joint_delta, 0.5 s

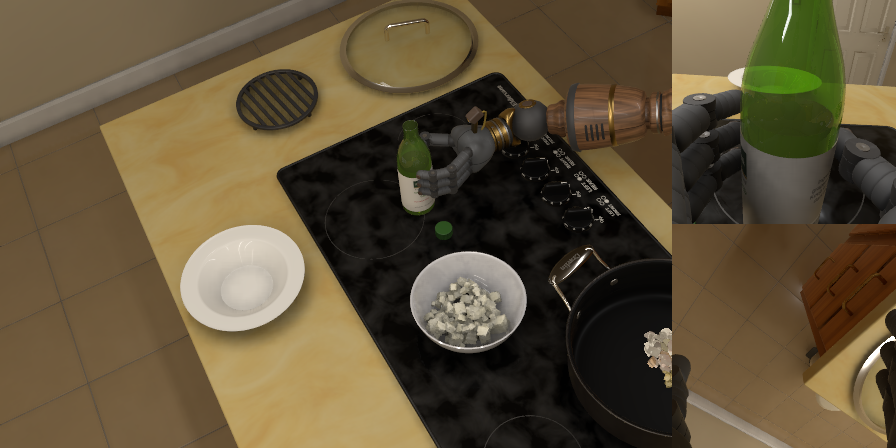R joints 53 0 62 0 -114 -90, 699 -237 1114, 0 0 -100, 0 100 0, 126, tips 0 -75 145, 23 74 147, 0 74 147, -23 74 147. L joints 26 7 51 81 40 19, 753 466 1018, 73 68 0, 68 -73 0, 54, tips 0 39 144, 23 -33 146, 0 -33 146, -23 -33 146. Torso joints 916. Camera 374 1455 2244, 31 -54 -79, -93 -33 -14

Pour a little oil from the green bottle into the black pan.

R498500505500498500500 L481505564558494432485t500480496i500512498m500512498r500512498
